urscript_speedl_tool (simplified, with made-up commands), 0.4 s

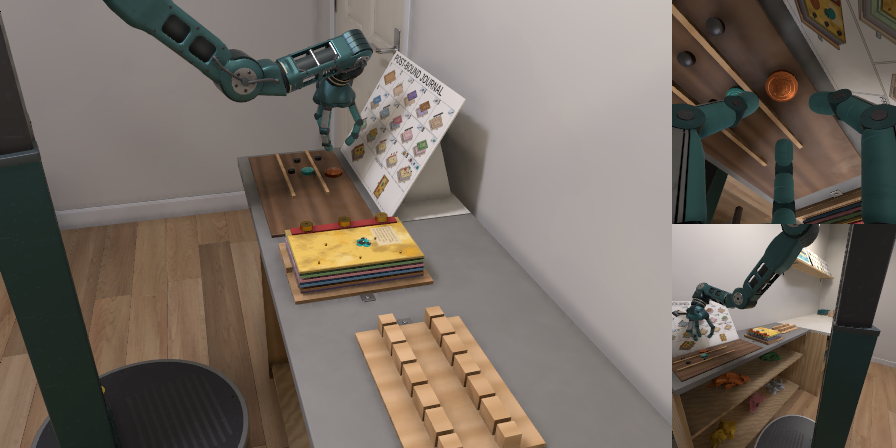R -5 532 1355, 0 100 0, 61 0 -79, 51, tips 0 -34 153, 29 17 152, -29 17 152. Base. Camera 630, 0 49 87, 100 0 0

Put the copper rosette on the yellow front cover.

speedl(in_tool([0.000, 0.000, 0.083, 0.00, 0.00, 0.00]), a=5)
rq_move(166)
set_thumb([0.000, 0.000, 0.000])
set_index([0.000, 0.000, 0.000])
set_middle([0.000, 0.000, 0.000])
set_base([0.000, 0.000, 0.000])
